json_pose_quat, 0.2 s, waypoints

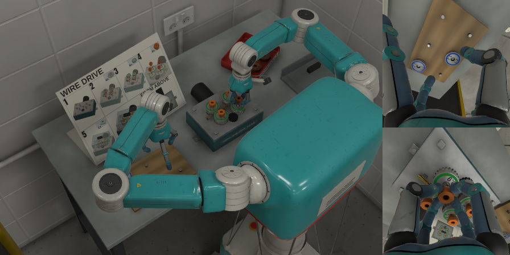R 357 -66 135, 0 0 -100, 7 100 0, 20, tips 0 -17 122, 17 0 122, 0 16 122, -17 0 122. L 378 273 149, 1 0 -100, -33 -94 0, 60, tips 0 36 123, 90 0 114, 0 -37 123, -96 0 109. Base. Camera -376 769 1453, 46 -38 -80, -66 -75 -1
{"right": {"position": [0.357, -0.066, 0.135], "rotation": [0.002, 0.037, 0.999, 0.001], "gripper": 0.020, "thumb": [0.000, -0.017, 0.122], "index": [0.017, 0.000, 0.122], "middle": [0.000, 0.016, 0.122], "ring": [-0.017, 0.000, 0.122]}, "left": {"position": [0.378, 0.273, 0.149], "rotation": [0.000, 0.986, -0.167, 0.005], "gripper": 0.060, "thumb": [0.000, 0.036, 0.123], "index": [0.090, 0.000, 0.114], "middle": [0.000, -0.037, 0.123], "ring": [-0.096, 0.000, 0.109]}, "base": [0.000, 0.000, 0.000]}

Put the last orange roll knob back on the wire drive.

{"right": {"position": [0.357, -0.066, 0.133], "rotation": [0.003, 0.039, 0.999, 0.001], "gripper": 0.007, "thumb": [0.000, 0.001, 0.112], "index": [-0.009, 0.000, 0.105], "middle": [0.000, -0.010, 0.105], "ring": [0.010, 0.000, 0.105]}, "left": {"position": [0.378, 0.272, 0.148], "rotation": [-0.001, 0.987, -0.161, 0.003], "thumb": [0.000, 0.036, 0.122], "index": [0.095, 0.000, 0.110], "middle": [0.000, -0.036, 0.123]}}
